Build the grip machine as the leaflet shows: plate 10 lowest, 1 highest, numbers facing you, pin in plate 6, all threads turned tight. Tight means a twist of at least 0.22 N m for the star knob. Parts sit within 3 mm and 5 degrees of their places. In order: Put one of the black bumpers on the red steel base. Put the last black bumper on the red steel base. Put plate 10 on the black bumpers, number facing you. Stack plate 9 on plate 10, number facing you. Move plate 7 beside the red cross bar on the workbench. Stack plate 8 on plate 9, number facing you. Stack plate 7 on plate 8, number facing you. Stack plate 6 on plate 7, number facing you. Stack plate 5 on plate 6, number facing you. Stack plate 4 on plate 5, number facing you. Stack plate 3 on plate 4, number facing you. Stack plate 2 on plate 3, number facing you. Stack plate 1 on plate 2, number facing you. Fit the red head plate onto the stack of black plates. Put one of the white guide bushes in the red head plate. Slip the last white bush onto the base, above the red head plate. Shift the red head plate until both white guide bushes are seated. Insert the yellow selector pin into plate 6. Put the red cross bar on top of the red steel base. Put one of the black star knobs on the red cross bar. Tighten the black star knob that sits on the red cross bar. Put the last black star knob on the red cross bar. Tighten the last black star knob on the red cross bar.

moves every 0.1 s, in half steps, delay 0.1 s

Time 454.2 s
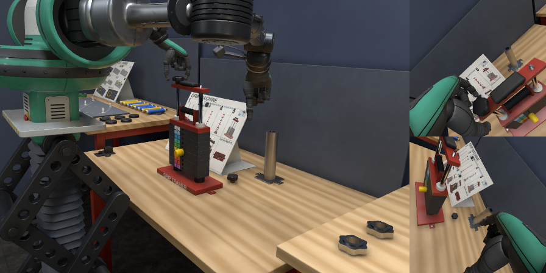C515 R533547497500600500516500599071t515488623i516605624m506543576r490540566l479539559e506489394 L476529565499600500412500452037t515489625i515418625m507456574r490459566l479461560e382502595

R499516514500498500500t500514501i499491501 L500484500
R498534530500496500500t500515501i500489501 L498468504
R497556552500494500500t500513500i500487500 L493450512
R496576568500492500500t500506500i500487500 L483442527
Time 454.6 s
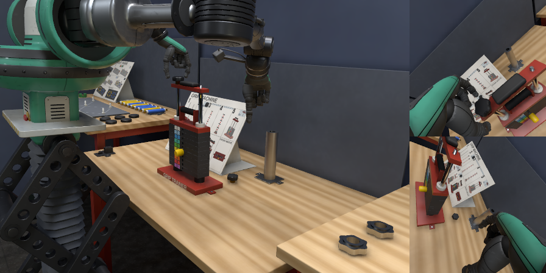C515 R533551502499600500514500599051t515503624i515594625m506544574r490540566l479539559e510491400 L476524566500600500412500452037t515489625i515418625m507456574r490459566l479461560e383500595

R494588578500490500500t500506500i500494500 L465450550
R492594583502490500500e527532591 L448470569
R493594585502488498500t500509500i500495500m500500499r500500499e521536599 L434500582
R493594585502490498500t500501500i500498500m500500499r500500501e511546598 L428528584
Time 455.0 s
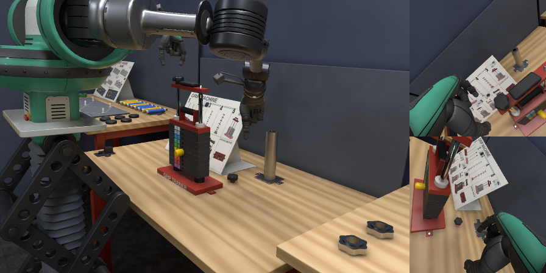C515 R533570518499600499507501600039t515510624i515585625m506544574r490540566l479539559e516497419 L468516577499600500412500452037t515489625i515418625m507456574r490459566l479461560e368496595

R492596583502490498500m501500500r500500501e501554598 L430554582
R494592580502490498500m500500501e491558599 L436570576
R496590578502490500500e481562597 L444586567
R496582570502492500500t500499500 L449594559
